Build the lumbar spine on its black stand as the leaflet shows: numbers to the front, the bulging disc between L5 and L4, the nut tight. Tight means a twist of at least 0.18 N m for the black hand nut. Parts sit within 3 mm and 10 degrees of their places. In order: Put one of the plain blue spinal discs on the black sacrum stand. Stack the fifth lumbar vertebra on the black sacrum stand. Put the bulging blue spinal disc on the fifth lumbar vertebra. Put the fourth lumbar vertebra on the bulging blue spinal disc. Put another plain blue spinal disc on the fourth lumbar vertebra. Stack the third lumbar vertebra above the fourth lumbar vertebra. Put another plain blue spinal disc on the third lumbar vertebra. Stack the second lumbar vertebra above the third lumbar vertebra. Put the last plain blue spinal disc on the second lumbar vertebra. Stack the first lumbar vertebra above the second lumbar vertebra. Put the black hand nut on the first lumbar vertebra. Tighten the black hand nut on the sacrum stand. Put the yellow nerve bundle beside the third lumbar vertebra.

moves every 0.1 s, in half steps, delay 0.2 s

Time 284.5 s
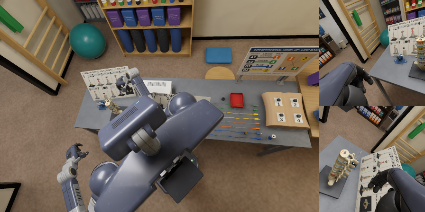C566 R402748393497600499405498532048t515516625i524580626m506577625r490540566l479539559e460736331 L342741285508595530567517428030t515484624i515422625m507457574r490460566l479461559e389696179

R597498549500514498500t499500500i500499500m500501500e518504521
R597498549500516498500t500499500e516502522
R597500549502516498500t500499500e514500524
R597500549502516498500
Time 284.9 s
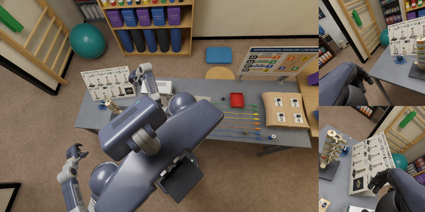C566 R423748405498600499410499543042t515519624i524577625m506575625r490540566l479539559e465738335 L342741285508595530567517428030t515484624i515422625m507457574r490460566l479461559e389696179

R597500549500514498500
R593500547500514500500
R584502543500514500500
R571502535500512498500
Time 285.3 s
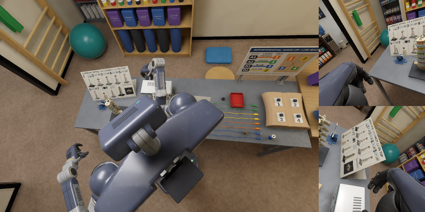C566 R445748415499600500415500553043t515518624i524576625m506576625r490540566l479539559e468738341 L342741285508595530567517428030t515484624i515422625m507457574r490460566l479461559e389696179

R551502526502508498500
R533502515502506500500
R515500506500502500500
hold
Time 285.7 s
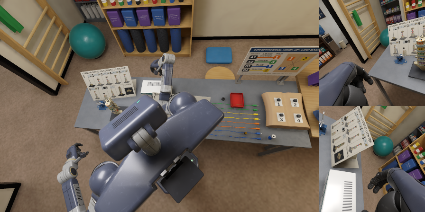C566 R460748423500600500420500561043t515518624i524576625m506576625r490540566l479539559e471736347 L343741285508595530567517428030t515484624i515422625m507457574r490460566l479461559e389696179

hold
hold
hold
hold
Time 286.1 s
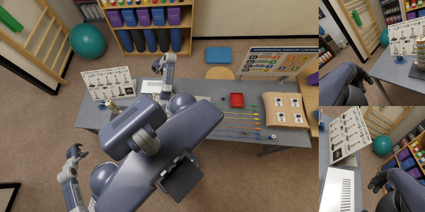C566 R462748424500600500421500561043t515518624i524576625m506576625r490540566l479539559e472736347 L342741285508595530567517428030t515484624i515422625m507457574r490460566l479461559e389696179

R502500498
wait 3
B500500496
B501499487
B503498477
B504498467
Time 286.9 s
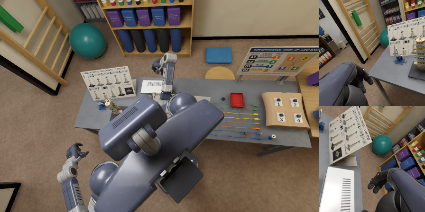C566 R463748424500600500422500562043t515518624i524576625m506576625r490540566l479539559e472736347 L343741286508595530566517427030t515484624i515422625m507457574r490460566l479461559e389696180

B505498457
B506497448
B507496441
B508496435
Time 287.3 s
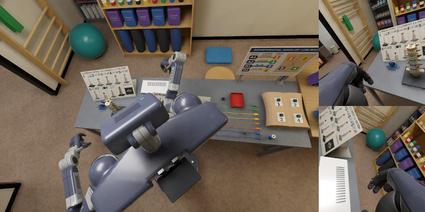C566 R481749427500600500429500571043t515518624i524576625m506576625r490540566l479539559e480736349 L345741304511595529558517420030t515484624i515422625m507457574r490460566l479461559e380696191

B508496430
B509496426
B509495423
B509495422
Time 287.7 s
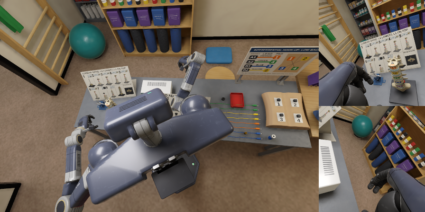C566 R513749426500600500445500584043t515518624i524576625m506576625r490540566l479539559e496736350 L356741333517595526540517410030t515484624i515422625m507457574r490460566l479461559e367696214

B509495423
B509495425
B508495428
B507496432
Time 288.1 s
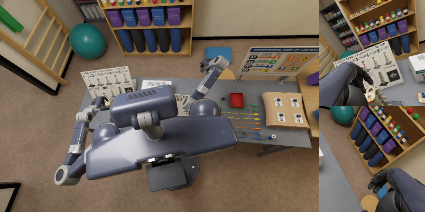C566 R550749417500600500467500594043t515518624i524576625m506576625r490540566l479539559e515736347 L375741364523595521517517403030t515484624i515422625m507457574r490460566l479461559e357696246

B507497439
B506497446
B505497454
B504498463
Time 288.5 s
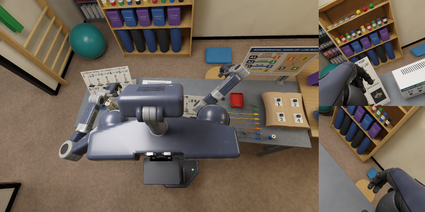C566 R579749402500600500486500599043t515518624i524576625m506576625r490540566l479539559e530736341 L396741386526595516497517402030t515484624i515422625m507457574r490460566l479461559e355696275

B504499473
B502499483
hold
hold
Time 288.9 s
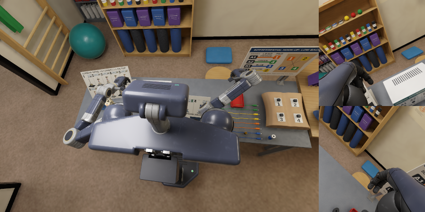C566 R592749392500600500497500600043t515518624i524576625m506576625r490540566l479539559e539736336 L409741396528595513487517402030t515484624i515422625m507457574r490460566l479461559e357696291

hold
hold
hold
hold
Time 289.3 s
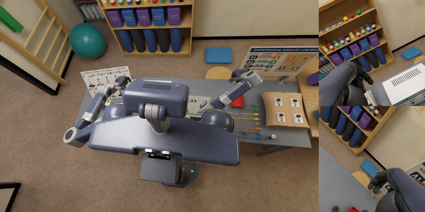C566 R592748392500600500497500600043t515518624i524576625m506576625r490540566l479539559e539736335 L409741396528595513487517402030t515484624i515422625m507457574r490460566l479461559e357696293

R496516499
R492538499
R494568499
R496590499
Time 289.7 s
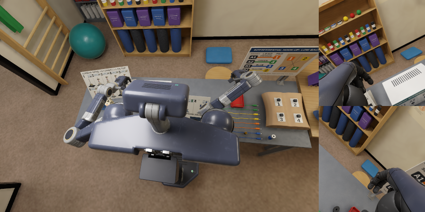C566 R592751392500600500497500600043t515518624i524576625m506576625r490540566l479539559e539737334 L410741396528595513487517402030t515484624i515422625m507457574r490460566l479461559e357696293

R498602498
R500602498
R502602498
R500602498
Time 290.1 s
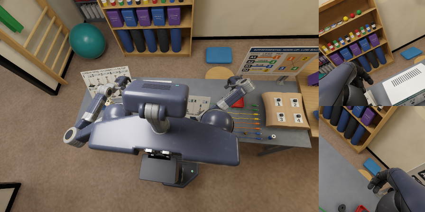C566 R591771392500600500497500600043t515518624i524576625m506576625r490540566l479539559e535742326 L409741396528595513487517402030t515484624i515422625m507457574r490460566l479461559e357696293

R500602498
R502598498e497502494
R501590496
R500576498
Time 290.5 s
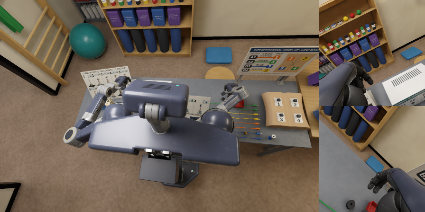C566 R590795392499600500497500600043t515518624i524576625m506576625r490540566l479539559e534745320 L409741396528595513487517402030t515484624i515422625m507457574r490460566l479461559e357696293

R502558498
R500538500
R500518498
hold
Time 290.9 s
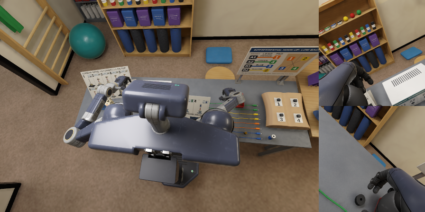C566 R591810392500600500497500600043t515518624i524576625m506576625r490540566l479539559e535744320 L409741396528595513487517402030t515484624i515422625m507457574r490460566l479461559e357696293

hold
hold
R500506502500498500500
R501512506
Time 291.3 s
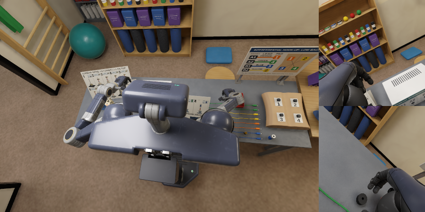C566 R590812392500600500497500600043t515518624i524576625m506576625r490540566l479539559e535744320 L409741396528595513487517402030t515484624i515422625m507457574r490460566l479461559e357696293

R501520508
R501526508
R501526508500498500500
R501526504
